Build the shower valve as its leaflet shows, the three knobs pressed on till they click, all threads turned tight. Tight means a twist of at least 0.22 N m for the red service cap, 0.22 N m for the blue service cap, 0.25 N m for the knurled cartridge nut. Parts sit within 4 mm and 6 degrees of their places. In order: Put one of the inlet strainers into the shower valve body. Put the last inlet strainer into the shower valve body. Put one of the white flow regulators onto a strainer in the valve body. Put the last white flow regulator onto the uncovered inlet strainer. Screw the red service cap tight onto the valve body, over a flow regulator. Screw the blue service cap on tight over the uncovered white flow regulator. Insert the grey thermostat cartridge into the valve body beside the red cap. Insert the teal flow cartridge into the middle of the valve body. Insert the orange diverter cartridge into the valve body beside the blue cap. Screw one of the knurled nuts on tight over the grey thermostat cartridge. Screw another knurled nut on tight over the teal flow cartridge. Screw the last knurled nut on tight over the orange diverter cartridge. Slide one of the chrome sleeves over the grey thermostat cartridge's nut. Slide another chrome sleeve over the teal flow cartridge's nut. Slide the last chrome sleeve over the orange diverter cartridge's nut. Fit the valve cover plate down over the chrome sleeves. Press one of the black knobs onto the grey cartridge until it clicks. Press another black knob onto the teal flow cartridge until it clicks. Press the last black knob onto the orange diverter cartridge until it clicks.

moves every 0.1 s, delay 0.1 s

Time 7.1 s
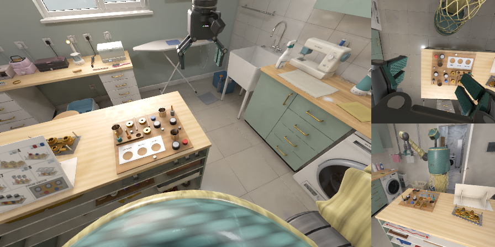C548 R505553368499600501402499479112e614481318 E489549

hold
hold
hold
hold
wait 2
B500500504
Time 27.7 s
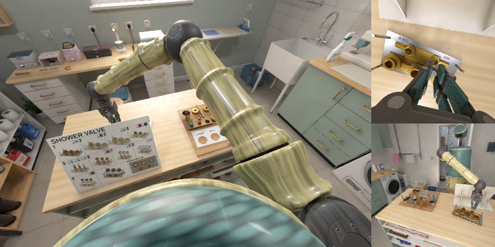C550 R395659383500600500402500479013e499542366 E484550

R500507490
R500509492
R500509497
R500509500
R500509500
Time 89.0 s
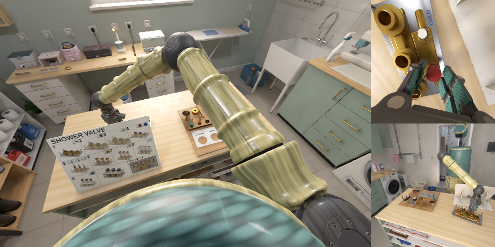C550 R395672381500600500467500406041e497550366 E484550

R500501499499448500500e509513506
R499500500499448500500e509514506
R500501500500448499500
R500500500500448500500e506510504
R500499499499447500500e508513505
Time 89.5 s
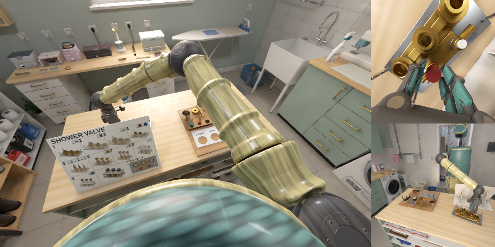C550 R395672381500600500559500420041e501557369 E484550

R500500499499448500500
R500500500500448500500e505509503
R500500500500448500500
R500500499499448500500e505510503
R500500500499449500500e505511503
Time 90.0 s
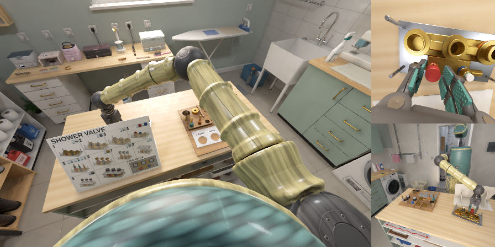C550 R395671381500600500600500504041e504562372 E484550

R500501500500465500500
R499500500500486500500
R500500499
R500500499500500500483
hold
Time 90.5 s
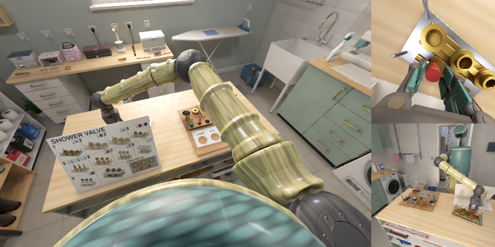C550 R395672381500600500590500544041e505565372 E484550

hold
hold
R500500500500502500500
R500500500500518500500e500500500
R500499500501538500490
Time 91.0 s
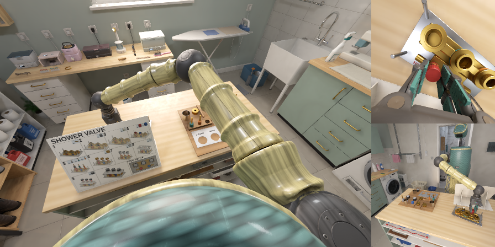C550 R395672381500600500592500540031e505565372 E484550

R500499500501549500500e497492498
R500499500501552500500
R500499500501552500500e495490497
R500499500501552500500
R500499500501552500500e494488496
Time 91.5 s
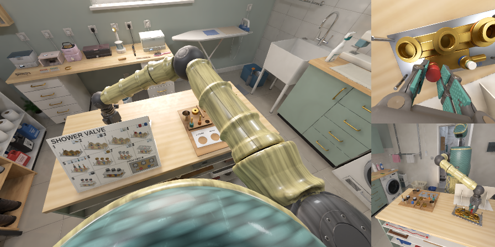C550 R395672381500600499588500452030e503561371 E484550

R500499500501553500500
R500499500502553500500e493486495
R500499500502552499500
R500499501502552499500e492487494
R500499501502553500500
